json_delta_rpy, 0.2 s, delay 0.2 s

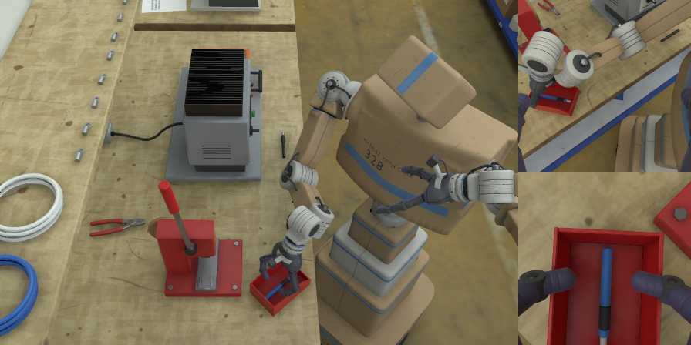R 528 -53 69, 45 -1 -89, -4 -100 -1, 43, tips 0 -31 132, 0 29 132. L 262 83 398, 18 -78 -61, -98 -20 -3, 126, tips 0 75 146, 0 -74 147. Camera 992 346 1335, -45 -44 -78, -71 71 1

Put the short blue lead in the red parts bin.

{"right": {"position": {"x": -9.1, "y": -4.2, "z": 28.1}, "rotation": {"roll": 3.2, "pitch": -5.7, "yaw": 1.8}, "grip": 0.42}, "left": {"position": {"x": -0.2, "y": -0.3, "z": 0.1}}}
